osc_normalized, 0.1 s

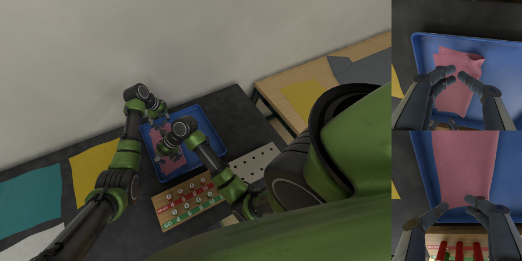R 409 -49 63, 0 9 -100, 0 -100 -9, 29, tips 0 -24 145, 12 23 147, -12 23 147. L 594 -76 61, -8 10 -99, -1 -99 -10, 3, tips 0 11 145, 12 -10 147, -12 -8 147. Base. Camera 95 -30 821, 45 -22 -86, -43 -90 0

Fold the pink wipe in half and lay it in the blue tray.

[0.000, 0.000, 0.000, 0.000, 0.000, 0.000, 0.53, 0.000, 0.000, 0.000, 0.000, 0.000, 0.000, 0.000, 0.000, 0.000, 0.000, 0.052, -0.006, -0.020, 0.021, 0.005, 1.00, 0.000, -0.009, 0.000, 0.000, 0.009, 0.000, 0.000, 0.000, 0.000, 0.000, 0.000, 0.000]
